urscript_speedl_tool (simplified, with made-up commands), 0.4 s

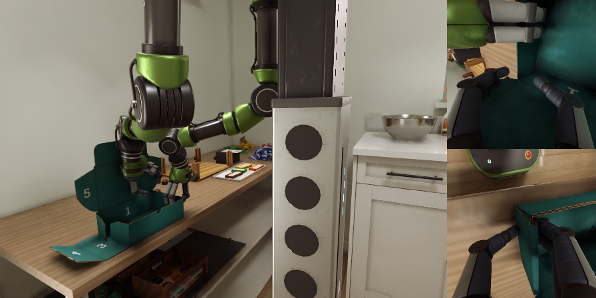R -179 374 925, -17 96 -24, -53 -29 -79, 6, tips 0 -9 141, 12 14 146, -12 14 145. L -265 296 930, 21 76 61, -49 62 -61, 47, tips 0 29 146, 12 -28 146, -12 -42 146. Base. Camera 407, -1 18 98, 100 3 0

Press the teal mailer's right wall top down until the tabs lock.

right: speedl(in_tool([0.000, -0.001, 0.000, 0.00, 0.00, 0.00]), a=5)
right: rq_move(255)
right: set_thumb([0.000, -0.001, 0.004])
right: set_index([0.000, 0.000, 0.000])
right: set_middle([0.000, 0.000, 0.000])
left: speedl(in_tool([0.020, -0.109, 0.051, 0.24, 0.18, -0.29]), a=5)
left: rq_move(188)
left: set_thumb([0.000, -0.025, -0.008])
left: set_index([0.000, 0.019, -0.006])
left: set_middle([0.000, 0.015, -0.002])
set_base([0.000, 0.000, 0.000])
